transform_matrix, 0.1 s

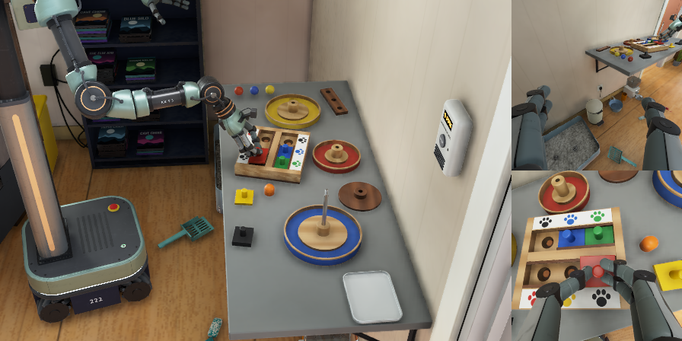R 557 -519 76, 51 -22 -83, -51 -86 -9, 9, tips 0 -13 145, 12 13 147, -12 13 147. L 516 335 138, 61 -72 -34, -78 -62 -8, 126, tips 0 75 145, 12 -74 147, -12 -74 147. Base. Camera 54 -1945 1213, 26 73 -63, 94 -33 0
right matrix: 0.693 -0.507 0.512 0.557 -0.466 -0.857 -0.218 -0.519 0.549 -0.088 -0.831 0.076; gripper: 0.009; thumb: 0.000 -0.013 0.145; index: 0.012 0.013 0.147; middle: -0.012 0.013 0.147
left matrix: 0.153 -0.780 0.607 0.516 -0.312 -0.621 -0.719 0.335 0.937 -0.079 -0.339 0.138; gripper: 0.126; thumb: 0.000 0.075 0.145; index: 0.012 -0.074 0.147; middle: -0.012 -0.074 0.147
base: 0.000 0.000 0.000

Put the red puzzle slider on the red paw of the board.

right matrix: 0.691 -0.503 0.519 0.555 -0.460 -0.860 -0.221 -0.519 0.557 -0.086 -0.826 0.073; gripper: 0.000; thumb: 0.000 -0.002 0.141; index: 0.012 0.004 0.144; middle: -0.012 0.003 0.143
left matrix: 0.153 -0.780 0.607 0.516 -0.312 -0.621 -0.719 0.335 0.938 -0.080 -0.338 0.138
